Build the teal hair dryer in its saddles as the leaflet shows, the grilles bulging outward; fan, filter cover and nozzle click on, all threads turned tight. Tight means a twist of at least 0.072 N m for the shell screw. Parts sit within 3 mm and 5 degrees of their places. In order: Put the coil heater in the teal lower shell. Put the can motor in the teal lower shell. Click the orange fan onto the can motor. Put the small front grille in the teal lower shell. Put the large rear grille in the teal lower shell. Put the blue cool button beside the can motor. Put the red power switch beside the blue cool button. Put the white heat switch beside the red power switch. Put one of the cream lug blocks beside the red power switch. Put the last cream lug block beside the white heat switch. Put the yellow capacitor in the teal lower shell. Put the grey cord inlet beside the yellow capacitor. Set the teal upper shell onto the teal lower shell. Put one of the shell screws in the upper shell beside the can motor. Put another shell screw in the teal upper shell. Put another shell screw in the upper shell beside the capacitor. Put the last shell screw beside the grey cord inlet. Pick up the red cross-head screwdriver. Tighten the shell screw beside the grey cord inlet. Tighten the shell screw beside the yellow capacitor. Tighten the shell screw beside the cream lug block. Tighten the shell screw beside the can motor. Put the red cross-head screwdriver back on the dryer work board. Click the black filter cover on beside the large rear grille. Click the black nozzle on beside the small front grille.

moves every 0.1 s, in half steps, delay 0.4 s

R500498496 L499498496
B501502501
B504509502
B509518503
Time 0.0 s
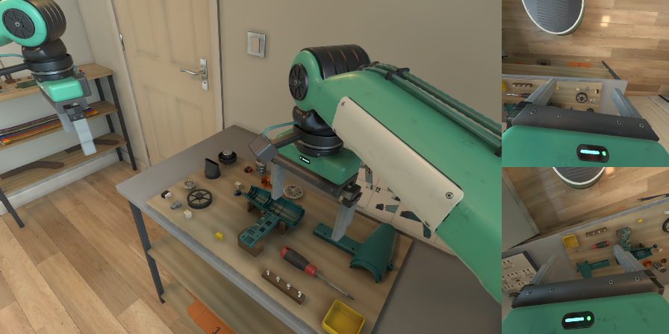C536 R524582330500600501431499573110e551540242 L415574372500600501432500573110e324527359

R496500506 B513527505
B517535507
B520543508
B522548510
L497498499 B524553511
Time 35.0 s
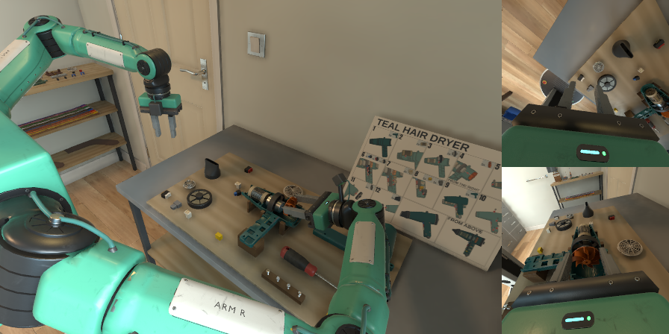C536 R532639400427534560563500577055e530606285 L436611443500600499599500488038e349548477

L488494509503494501500
L484492515504490500500
L482488520504488500500e485484495
L479486523504484500500e483480494
L476484526507480502500e478478493
L471480532509478501500e475474490
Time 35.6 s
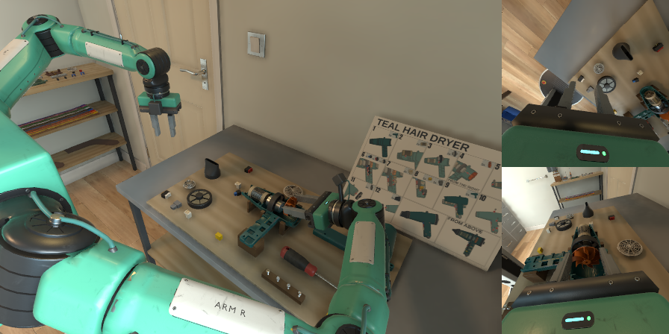C536 R532639400427534560563500577055e530606285 L435610445500600501600500491038e348547477

L468478535509476501500e469474490
L465476537510472498500e465472487
L459474539510468498500e460470485
L455470540510466498500e458472484
L451468540510464498500e455472483
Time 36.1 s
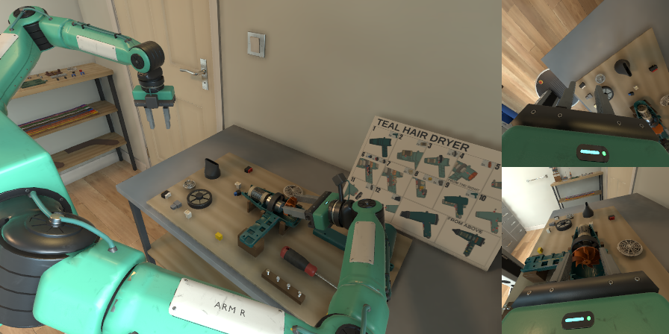C536 R532639400427534560563500577055e530606285 L429606452499600507600501507038e342541475

L447468541509462496500e452472480
L443466541509460496500e446472475
L438464540511456494500e443476474
L436464539510454492500e440478471
L432464536508452493500e438480470
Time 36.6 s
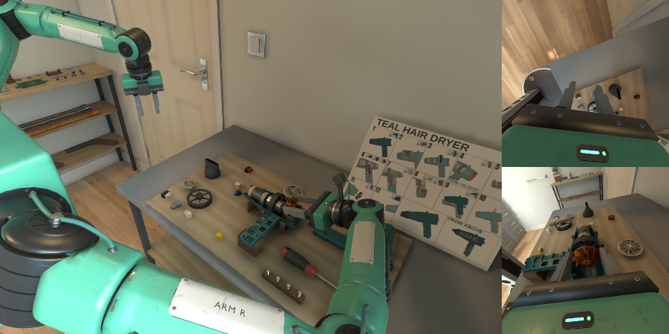C536 R532639400427534560563500577055e530606285 L418599463497599515593497538038e329533471

L428466531507452491500e437486468
L427468527507450489500e434490467
L426470526506448487500e434496467
L427472521503448486500e434502465
L427476517503448484500e434508465
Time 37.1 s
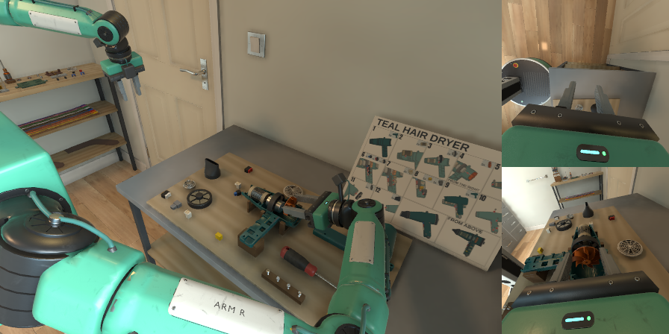C536 R532639400427534560563500577055e530606285 L402590474496598522568487572038e311527463

L428480512501448485500e434514467
L431486509500448483500e437520468
L436492505497448482500e439526469
L440496499495448481500e442532471
L447500494492450479500e445538474
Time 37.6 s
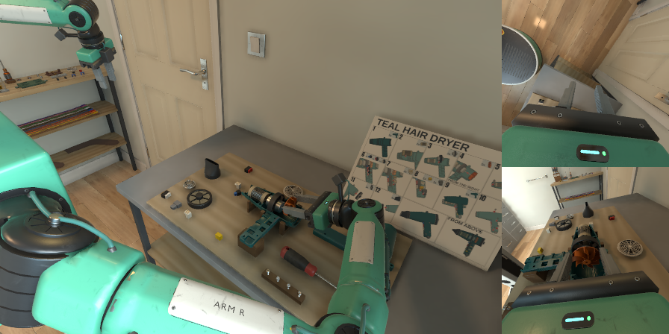C536 R532639400427534560563500577055e530606285 L382582480498597524523477595038e291527453

L452504492492452479500e451542478
L460508489490452480500e457546482
L467512487488454479500e463550486
L477514485486458480500e467554491
L485514482486460480500e474554495
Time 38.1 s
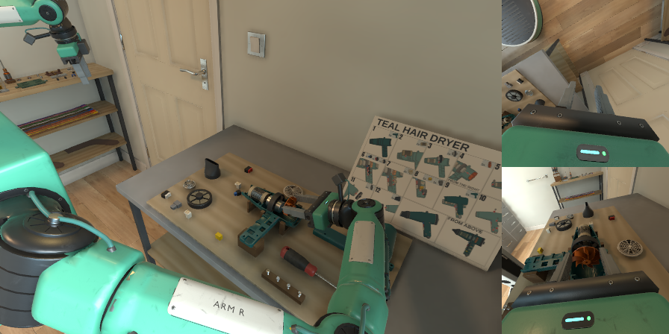C536 R532639400427534560563500577055e530606285 L365581481506598520470482594038e273536444

L491516482485462482500
L499514479483464483500
L506514476481466484500e491556510
L512514476482470485500e496560517
L517514477482474485500e503558520
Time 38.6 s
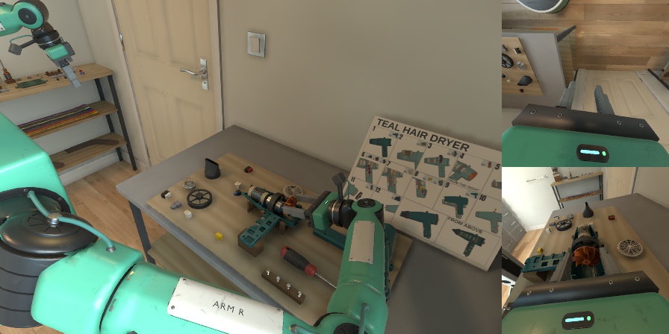C536 R532639400427534560563500577055e530606285 L357584478519597514432503573038e261552441

L521510475482476487500e508552522
L526508473483476489500e515550529
L530506472484478491500e519548533
L530502472485482493500e523542532
L532500471483484494500e527538533
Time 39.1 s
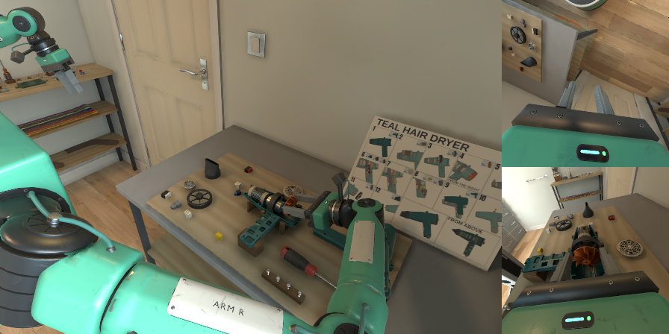C536 R532639400427534560563500577055e530606285 L360589472531595504415525547038e259567443

L531500469483484496500e530532534
Re501498504 L531498469486486497500e531522531
L531496469489488498500e530516534
L531492469489488500500e535514536
Re501500504 L528492472490488502500e535508532
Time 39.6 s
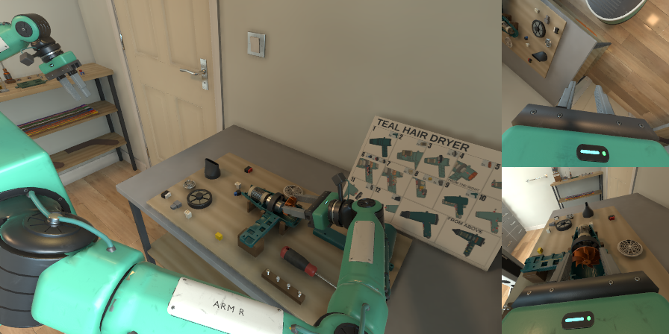C536 R532639400427534560563500577055e530605285 L369590464539592495411539522038e266580452

L524494472492490501500e531504527
L524492472494490500500e531502527
L521492475494490502500e529498526
L519494476495492504500e531494525
L517494477495494504500e526492522
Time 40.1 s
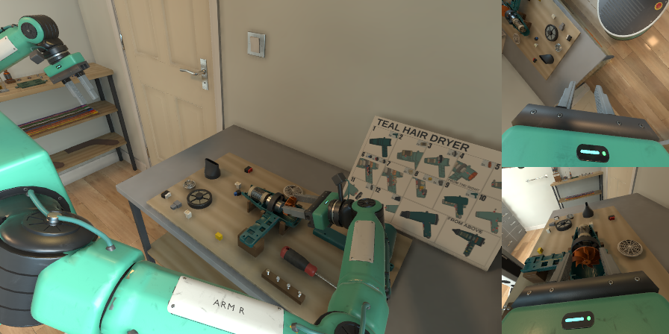C536 R532639400427534560563500577055e530605285 L377589458540591491409541508038e273582459

L514492480497494503500e522490519
L512494481497494503500e523492517
Re501498504 L511494483497494503500e520492514
L509496484499494503500e517490511
L506494487499494503500e516490509
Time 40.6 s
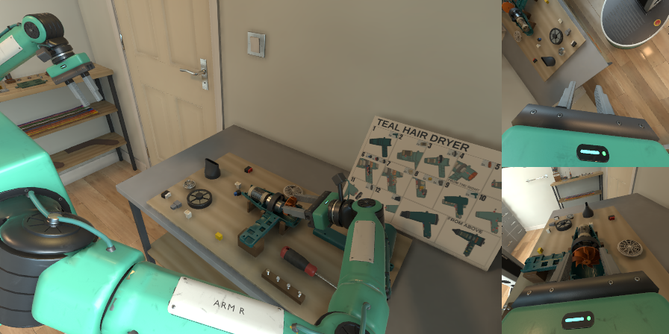C536 R532639400427534560563500577055e530605285 L383588451538592489408538498038e280581465

L505494490
L503496490500498500500
L502498493500498500500
L500498496501498502500
hold
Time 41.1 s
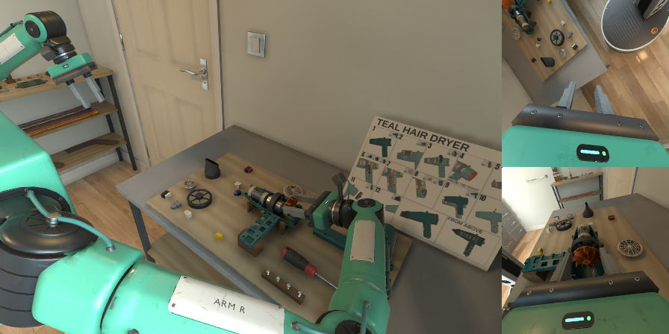C536 R532639400427534560563500577055e530604285 L386587447536593490407535491038e285578468

L499498498
hold
hold
hold
hold
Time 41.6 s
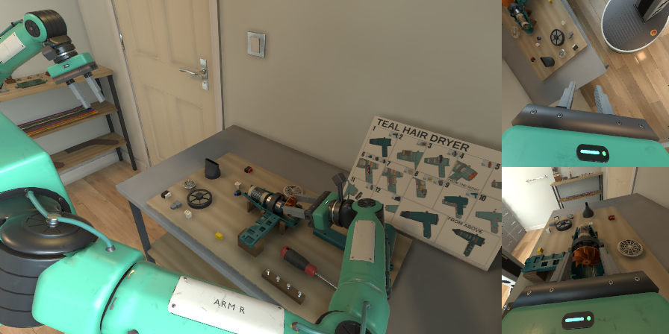C536 R532639400427534560563500577055e531604285 L387586445535593491406534490038e287578469

L499500496
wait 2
L511506496500498500500
L528514494501494502500
L548524491500490504500
L566532488500486506500e581500538
L584542485503482507500e603498542
L594546484504480509500e624502541
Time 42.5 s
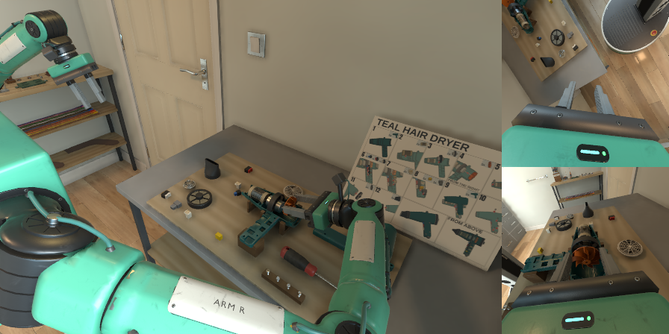C536 R532639400427534560563500577055e531604285 L388587445535593491407534489038e289578470

L598550482502480510500e630504533
L600552482501480508500
L600550482501478508500
L598550482499478509500
R497498499 L598550482499478509500
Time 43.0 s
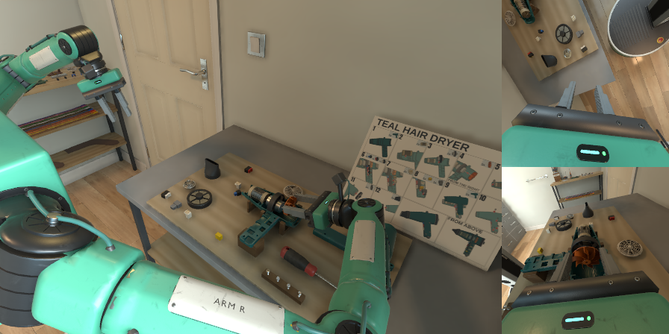C536 R532639400427534560563500577055e530604285 L408597442529596496407527476038e313578480

L599550484501478508500
L599550484501480508500
L599552484499480509500
L599550484497478510500e605516467
Re500506506 L597550485496478508500e599514461
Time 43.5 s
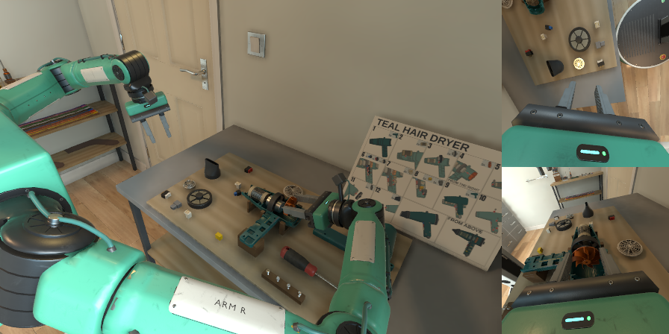C536 R532639400427534560563500577055e530604285 L437611437520598501412518457038e348581483

L597550485498478507500
L599552484498478507500
L598548487496478508500
L591550487496480508500
L577548488498484505500
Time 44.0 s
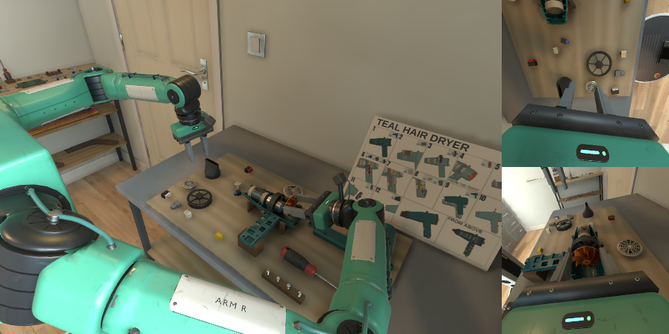C536 R532639400427534560563500577055e530604285 L465626433510599503421509440038e378585475

L560548488497486503500
L538542492498490501500e536516465
L520534497
L508522499
L501516497
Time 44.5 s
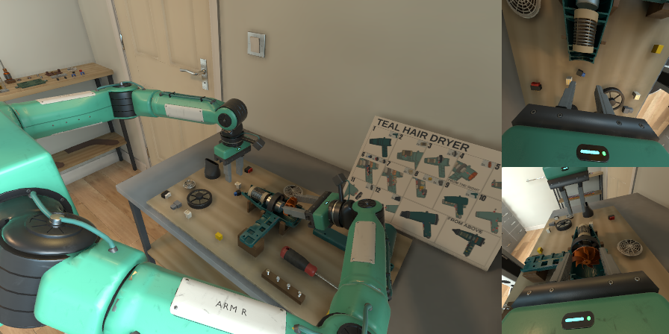C536 R532639400427534560563500577055e530605285 L491640429501600501433501426038e403591460

hold
hold
hold
hold
hold
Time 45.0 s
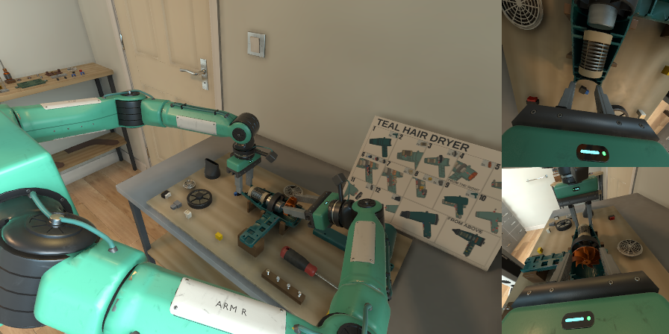C536 R532639400427534560563500577055e530605285 L498649427500600500437500423038e408595454

L496498501
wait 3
R497502499 L497496499
R497508499 L497496497500498500500
R496514500
R496516500 L497498497
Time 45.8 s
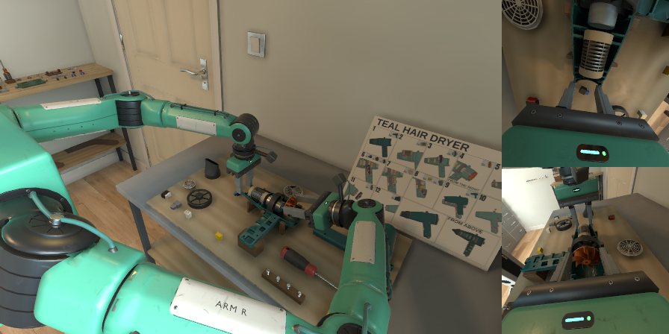C536 R532639400427534560563500577055e530605285 L498649427500600500436500423038e408595454

R496512500
R496508500
hold
hold
hold
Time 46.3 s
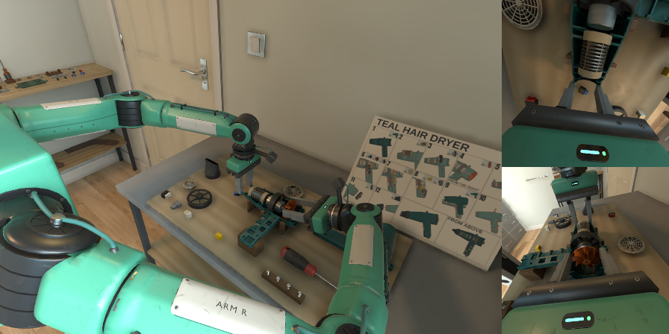C536 R532643400427534560563500577055e530606285 L497649427500600500437500422038e408595454

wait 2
R493496503
R489496506499498498500
R489498506
R489498506
R488496507
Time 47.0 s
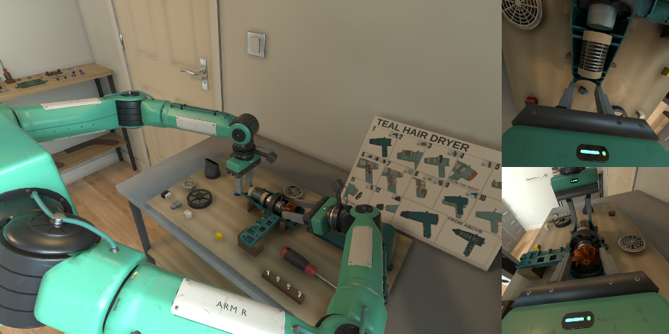C536 R531644400427534560563500577055e530607285 L497649427500600500437500422038e408595454

R489496506
hold
hold
R493496503 L499496498
R488496507 L500496496
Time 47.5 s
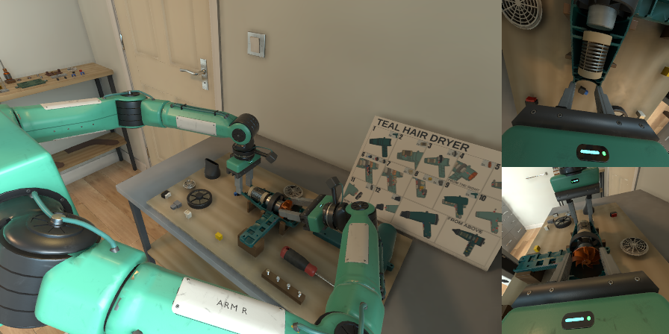C536 R529643401427535559563500578055e530607286 L497649427500600500437500422038e408595454

R486496509 L504496492
R483496511 L505496492
R478498515 L507496491
R476498515 L508496488
R476498515 L510496488497500497500
hold
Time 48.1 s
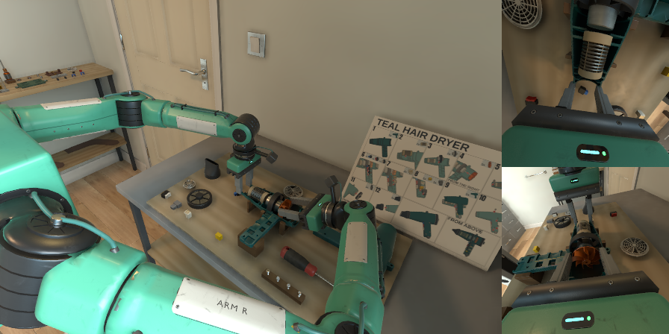C536 R529643402427536559563500578055e530607286 L497649427499600501437500422038e408595454

hold
R481500511 L505496490
R484500508 L502496493
R489500506 L499496496
R493498503 L497496497
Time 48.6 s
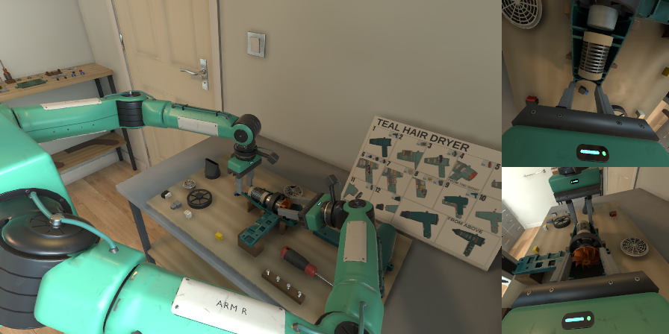C536 R528643402428537559563500577055e530606286 L498649427498600502438500422038e409595453

R494498502
L497496499
R494498502
hold
R497498499500500500500
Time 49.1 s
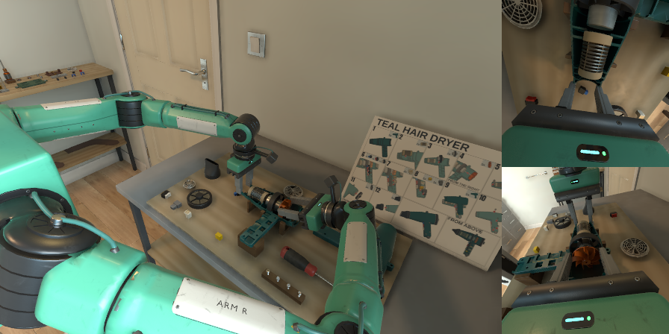C536 R528643402427535559563500578055e530607287 L497649427499600501437500422038e408595454

hold
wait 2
R496496501500500500513 L494494502
R498494501 L489490506
R499486498 L484488508500502500500
R500480496 L478490508500506500500
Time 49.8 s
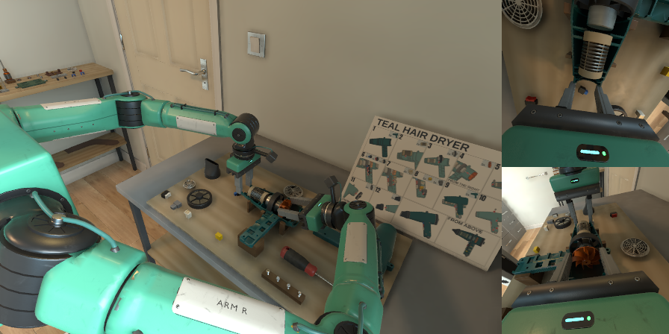C536 R528643402427535559563500578055e530607287 L497649427500600500437500422038e408595454

R502478495 L457492512503516501500
R504478494 L436494518503528503500
R509472484499494496500 L414496522504540505500
R517466470495488491500 L398502523507550506500e433494549
R527462453489480483500 L389506522508556505500e421490551
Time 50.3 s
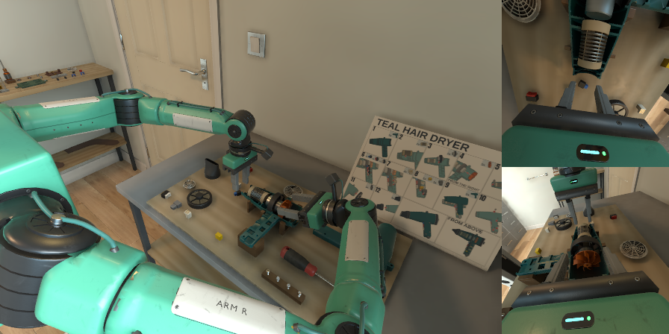C536 R529640401427535559563500578068e530606286 L492647429500600501433500426038e403594459

R537462433486472473500 L389506522508556504500e418490548
R545464415483464466500 L399506521508550504500
R551468404482458462500 L414504515506544504500
R555470401484454457500 L438504511503532503500
R554470399488452456500e506456498 L460502508503520501500
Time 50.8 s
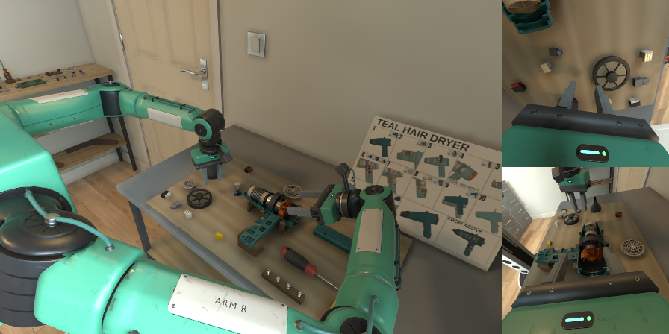C536 R534632393425545548553499585068e531601285 L468648435498600508408501460038e387593470

R555470396491452454500 L480500503
R555470396493454453500 L494498500501502502500
R553470397498454454500 L497498499
R553470401504452454500
R553470401507454455500
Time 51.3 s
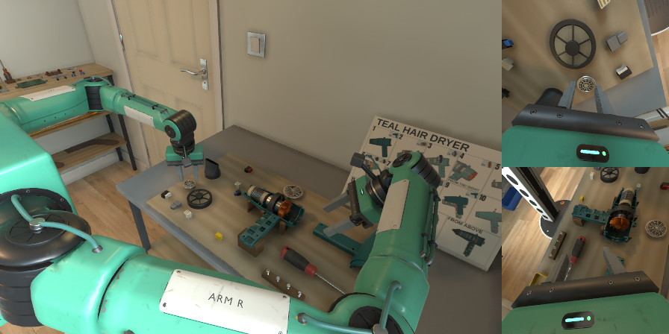C536 R549624366438577511515498599068e533590284 L450649439499599513400500490038e371592478

R550470404510456458500
R545472415512460463500
R537478428510468471500
R527484452509476478500
R515490471506484487500
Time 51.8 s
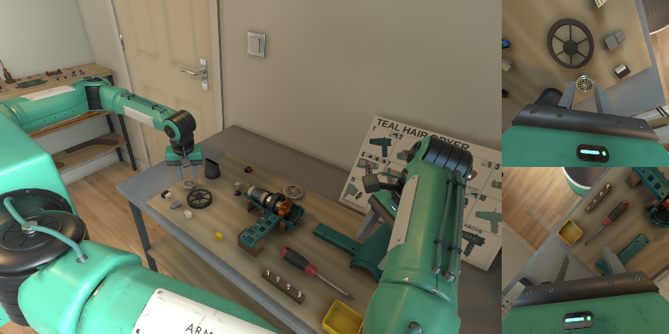C536 R565617338477597494471499596068e528583268 L450649438498599513400499491038e370592478

R505494485502494495500
R499496496501498497500
hold
hold
L497498499500500500519
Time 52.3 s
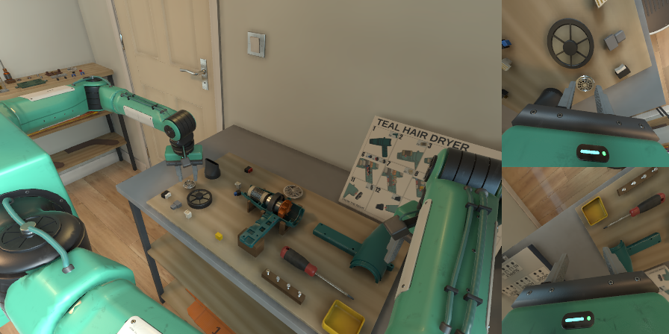C536 R573613323499600500449500586068e520581251 L450649438498599513400499490038e370592478

hold
hold
hold
L498500501502500499500
L498504501506500500500
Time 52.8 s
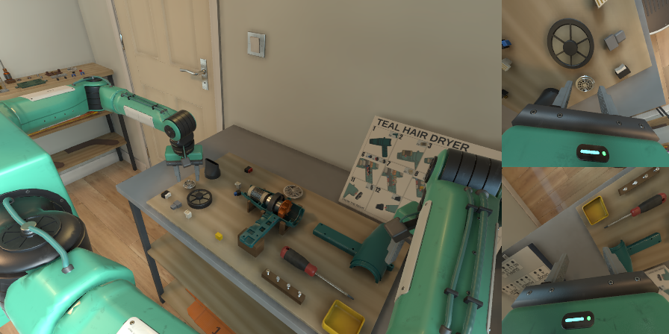C536 R573613323500600500448500586068e520581251 L450649438498599513400499490057e370592478

L496510500513500500500
L496520501522500500500
L496528501526500501500
L496528501522500500500
L496524501515500501500e522504490
L496518500e511498496
